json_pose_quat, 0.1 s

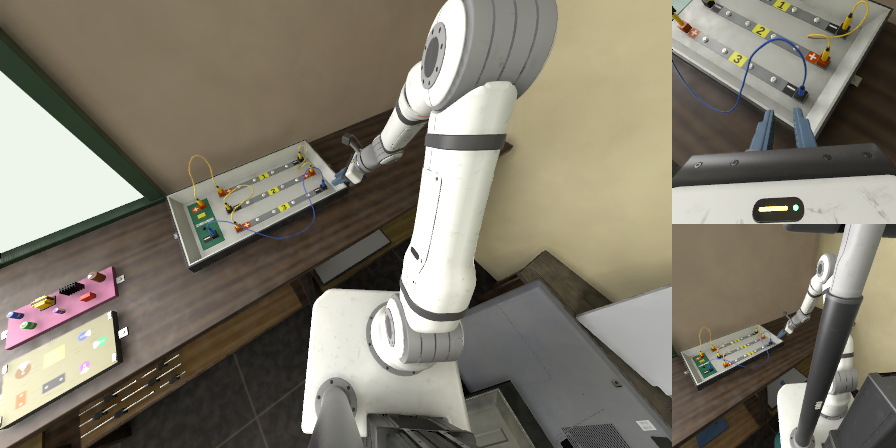R 536 173 112, 19 62 -76, 96 -29 0, 23. Camera -7 153 686, 53 2 -85, 4 -100 0
{"arm": {"position": [0.536, 0.173, 0.112], "rotation": [0.203, -0.755, -0.559, -0.277], "gripper": 0.023}}

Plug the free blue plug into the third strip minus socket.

{"arm": {"position": [0.507, 0.161, 0.140], "rotation": [0.204, -0.754, -0.559, -0.276]}}
